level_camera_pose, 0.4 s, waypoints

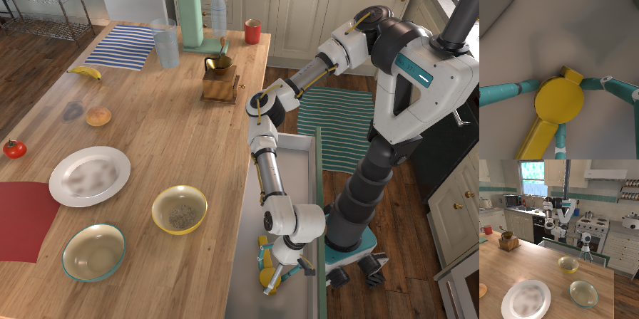R 106 951 343, -22 97 -14, -97 -23 -8, 64, tips 0 -37 198, 33 19 199, -33 21 199. Base. Camera 971, 1 76 65, 100 -1 0
R527738336478597486403477492064t500500500i500500500m500500500 B500500500

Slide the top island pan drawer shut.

R527738335478597486403476492080t500489502i507504500m492503500
